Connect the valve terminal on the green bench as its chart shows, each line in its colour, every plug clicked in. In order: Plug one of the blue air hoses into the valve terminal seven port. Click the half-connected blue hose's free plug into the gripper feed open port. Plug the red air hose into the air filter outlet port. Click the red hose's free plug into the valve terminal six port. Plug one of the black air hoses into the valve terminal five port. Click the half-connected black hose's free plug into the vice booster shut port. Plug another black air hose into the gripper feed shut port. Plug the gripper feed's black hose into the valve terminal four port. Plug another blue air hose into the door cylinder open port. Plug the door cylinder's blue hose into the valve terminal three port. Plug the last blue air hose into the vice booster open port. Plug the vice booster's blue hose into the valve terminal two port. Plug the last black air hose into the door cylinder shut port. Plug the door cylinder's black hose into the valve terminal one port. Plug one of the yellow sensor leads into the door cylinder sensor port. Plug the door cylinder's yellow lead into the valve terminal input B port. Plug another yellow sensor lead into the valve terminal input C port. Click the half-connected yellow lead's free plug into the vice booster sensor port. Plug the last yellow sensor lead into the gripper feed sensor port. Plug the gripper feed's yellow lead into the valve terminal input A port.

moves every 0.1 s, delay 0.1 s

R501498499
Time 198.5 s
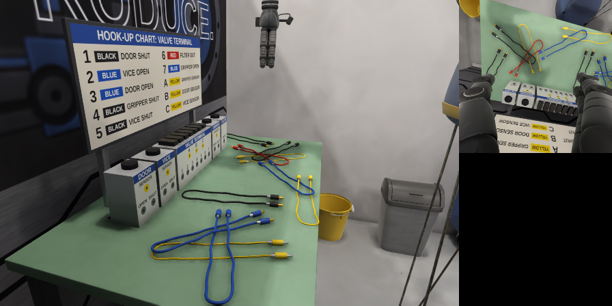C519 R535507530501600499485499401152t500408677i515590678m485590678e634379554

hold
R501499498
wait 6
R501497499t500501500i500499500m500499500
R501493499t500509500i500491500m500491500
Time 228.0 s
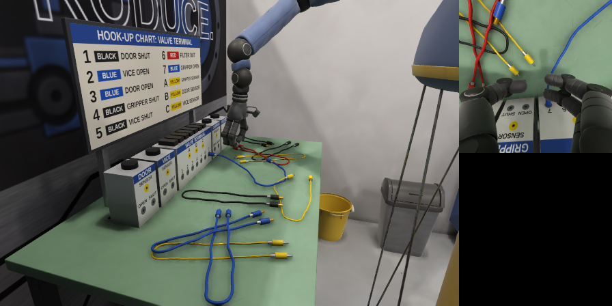C519 R508587522493600504448500415028t500474658i515524660m485525660e577442586

R568504505497524496500e544504519
R558509504497519497500
R544516502498512498500
R529520501499506498500
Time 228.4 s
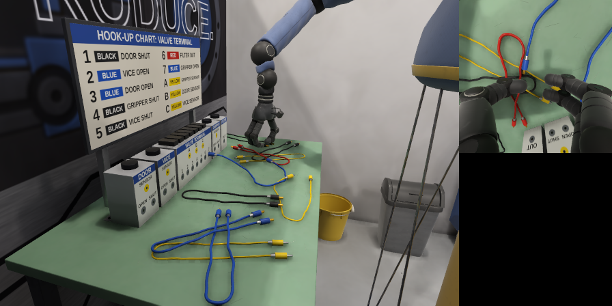C519 R535590524498600501422499437027t500474658i515524660m485524660e595443593

R513519500500502499500
R504513500
R502505499
hold
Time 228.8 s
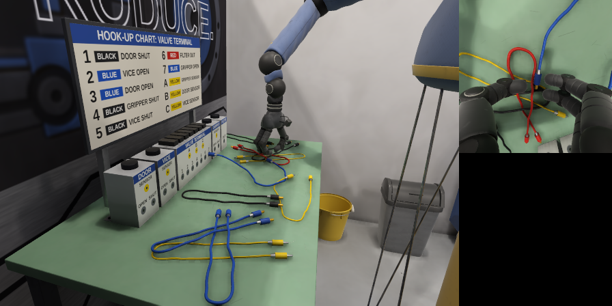C519 R543598525500600500419500442027t500474658i515524660m485524660e596446594

hold
R501498499
R500502498501500501500
R500509495504499503500e493508497
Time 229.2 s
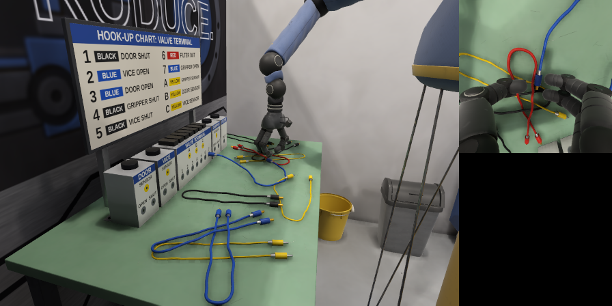C519 R543598525500600500419500442027t500474658i515524660m485524660e597446594

R501515494505499503500e492513497
R502518495503499502500
R501517497502500502500
R501513498
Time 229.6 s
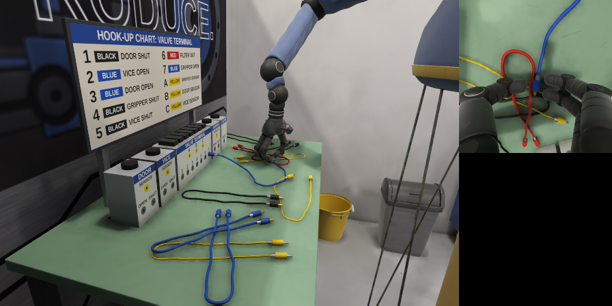C519 R543603524497600505419500441027t500474658i515524660m485524660e593451592

R502508499
hold
hold
hold
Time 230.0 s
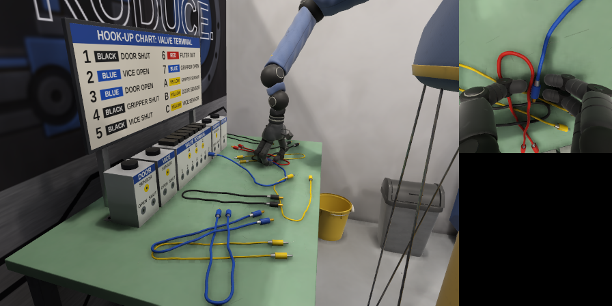C519 R543608523496600506419500441027t500474658i515524659m485524660e591453591

Rt500504500i500497501m500496500
R501500499t500505500i500496501m500495500
Rm500495500
R501500500t500503500i500496501m500495500
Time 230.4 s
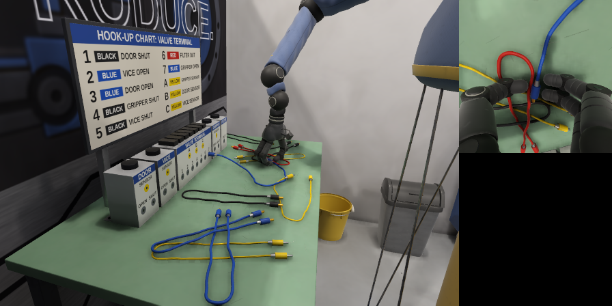C519 R543608523496600506419500441022t500477658i515522659m485521660e591453591

Rt500503500i500496501m500495500
Rt500503500m500499500
Rt500503500i500496501m500501500
Rt500504500i500496501
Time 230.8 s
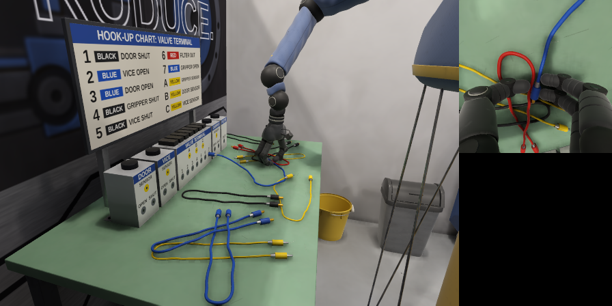C519 R543608523496600506419500441016t500479659i515518659m485518660e591453591

Rt500504500
Rt500500499i500496501
Rt500499500i500496501
Ri500495500
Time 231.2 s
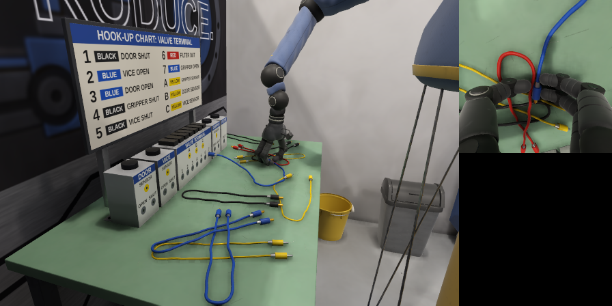C519 R543608523496600506419500441014t500481659i515516660m485520661e591453591

hold
R502500500i500495501
hold
Ri500495501
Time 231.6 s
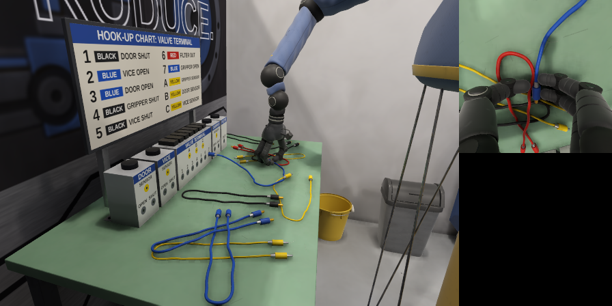C519 R542608523496600506419500441014t500479659i515512660m485520661e591453591

Rt500501499i500499500
Rt500510495i500494496m500493496
Rt500518490i500488493m500486493
Rt500523486i500483490m500481490
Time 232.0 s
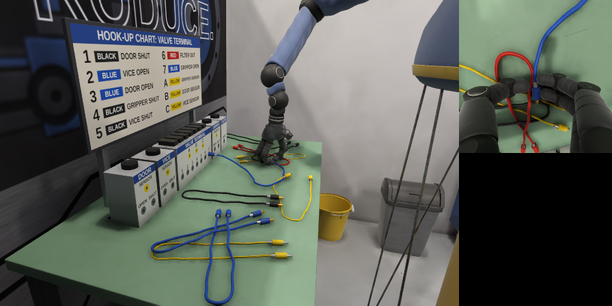C519 R543608523496600506419500441013t500479659i515511659m485519660e591453591

hold
Rm500484493
Rt500518488i500487493m500485493
Rt500516491i500489495m500487495
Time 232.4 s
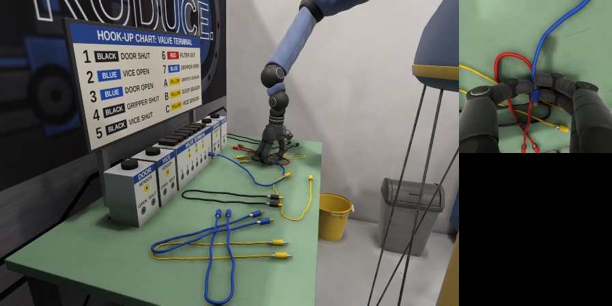C519 R543608523496600506419500441005t500484657i515507657m485516658e591453591

Rt500515491
Rt500518490i500487494m500485494
Rt500520487i500485492m500483492
Rt500521486m500482491
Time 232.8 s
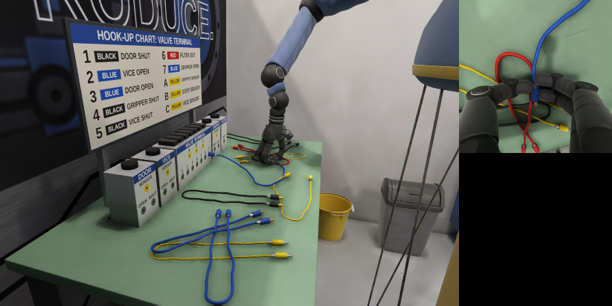C519 R543608523495600506419500441005t500484658i515507658m485516659e591453591

Ri500484491
hold
hold
hold
hold
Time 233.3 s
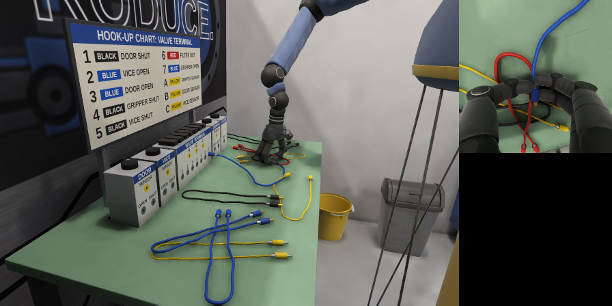C519 R543608523495600506419500441004t500484658i515506658m485516659e591453591

hold
R501499499
R501495499
R501489499
